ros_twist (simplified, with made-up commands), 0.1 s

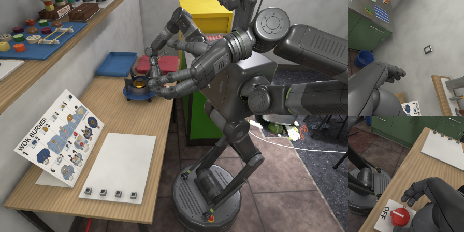R 100 -535 100, -29 16 -94, 49 87 -1, 45, tips 15 17 125, 24 77 126, 6 77 126, -10 41 59, -22 41 53. L 378 215 684, 68 -72 -16, -63 -68 37, 96, tips 15 12 123, 21 -106 124, 4 -106 125, -13 -107 122, -28 -104 102. Base. Camera 527 593 901, -30 -67 -68, -91 42 -1

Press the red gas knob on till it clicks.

right_twist: {linear: {x: 0.013, y: 0.025, z: 0.019}, angular: {x: 0.00, y: 0.00, z: 0.00}}
right_gripper: {position: 0.047}
right_thumb: {thumb_x: 0.000, thumb_y: 0.000, thumb_z: 0.000}
right_index: {index_x: 0.000, index_y: 0.000, index_z: 0.000}
right_middle: {middle_x: 0.000, middle_y: 0.000, middle_z: 0.000}
right_ring: {ring_x: 0.000, ring_y: -0.005, ring_z: 0.020}
right_little: {little_x: 0.000, little_y: 0.000, little_z: 0.000}
left_twist: {linear: {x: 0.000, y: 0.000, z: 0.000}, angular: {x: 0.00, y: 0.00, z: 0.00}}
left_gripper: {position: 0.096}
left_thumb: {thumb_x: 0.000, thumb_y: 0.000, thumb_z: 0.000}
left_index: {index_x: 0.000, index_y: 0.000, index_z: 0.000}
left_middle: {middle_x: 0.000, middle_y: 0.000, middle_z: 0.000}
left_ring: {ring_x: 0.000, ring_y: 0.000, ring_z: 0.000}
left_little: {little_x: 0.000, little_y: 0.000, little_z: 0.000}
cmd_vel: {linear: {x: 0.000, y: 0.000}, angular: {z: 0.00}}
